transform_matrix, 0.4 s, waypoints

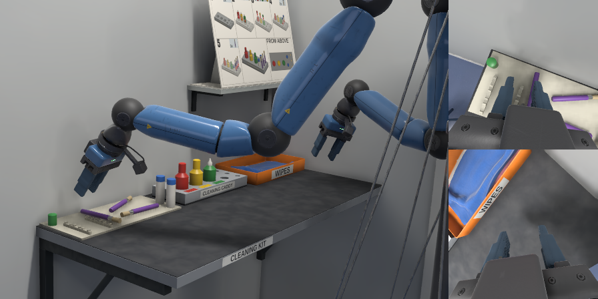R 428 -274 97, 42 0 -91, -52 -82 -24, 50. L 625 497 88, 51 11 -85, 22 -98 0, 32. Base. Camera -567 1476 517, 61 -77 -21, -78 -63 5
right matrix: 0.741 -0.523 0.421 0.428 -0.577 -0.817 0.001 -0.274 0.344 -0.243 -0.907 0.097; gripper: 0.050
left matrix: 0.829 0.219 0.514 0.625 0.188 -0.976 0.112 0.497 0.526 0.004 -0.850 0.088; gripper: 0.032
base: 0.000 0.000 0.000

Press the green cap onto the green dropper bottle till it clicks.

left matrix: 0.817 0.236 0.527 0.641 0.198 -0.972 0.128 0.563 0.542 0.000 -0.840 0.057
